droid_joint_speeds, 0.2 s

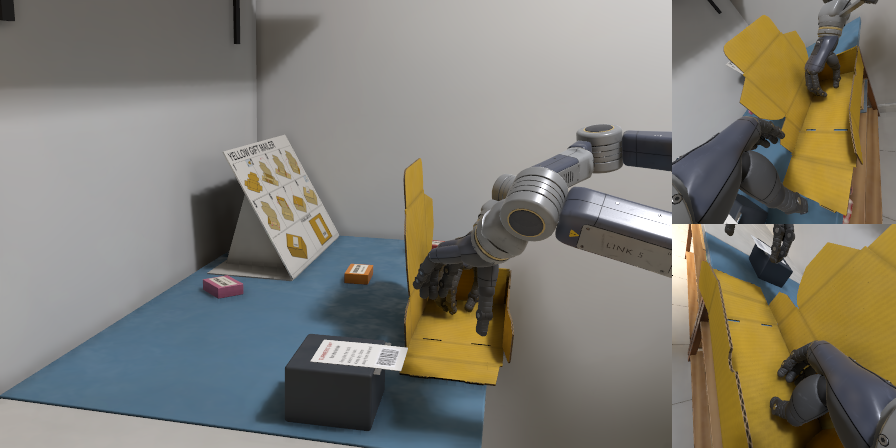R joints 28 86 -102 75 84 -33 8, 607 -30 840, 9 9 -99, 72 68 13, 29, tips 15 25 124, 21 69 125, 4 69 125, -13 70 122, -28 72 109. L joints 50 75 -70 68 102 -65 -44, 607 229 923, 12 -18 -98, -59 78 -21, 90, tips 15 6 124, 21 -99 125, 4 -100 125, -13 -99 122, -28 -99 105. Torso joints 492. Base. Camera 608 1221 1253, 18 -96 -21, -98 -18 1

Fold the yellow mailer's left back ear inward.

[0.00, 0.00, 0.00, 0.00, -0.01, 0.00, 0.00, 0.66, 0.000, 0.000, 0.000, 0.000, 0.000, 0.000, 0.000, 0.000, 0.000, 0.000, 0.000, 0.000, 0.000, 0.000, 0.000, -0.68, 0.10, 0.10, -1.44, 0.40, -0.25, -1.17, 0.06, 0.000, 0.000, 0.000, 0.000, 0.000, 0.000, 0.000, 0.000, 0.000, 0.000, 0.000, 0.000, 0.000, 0.000, 0.000, 0.002, 0.000, 0.000, 0.00]
